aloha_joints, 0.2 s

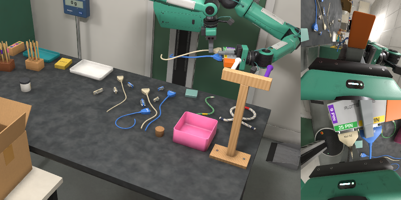R joints 108 -6 -98 86 -69 75 -7, 467 206 243, -4 12 -99, 99 11 -2, 10. L joints 16 67 -23 111 -25 50 4, 515 255 235, 20 -98 0, 0 0 100, 26. Torso joints 618. Camera 2146 279 1003, -82 -17 -54, -23 97 4
[0.288, 1.168, -0.404, 1.935, -0.434, 0.878, 0.067, 0.23, 1.881, -0.102, -1.704, 1.502, -1.213, 1.307, -0.123, 0.09, 0.618]

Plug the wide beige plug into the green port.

[0.281, 1.165, -0.410, 1.974, -0.450, 0.800, 0.076, 0.01, 1.870, -0.106, -1.694, 1.497, -1.221, 1.280, -0.142, 0.00, 0.618]
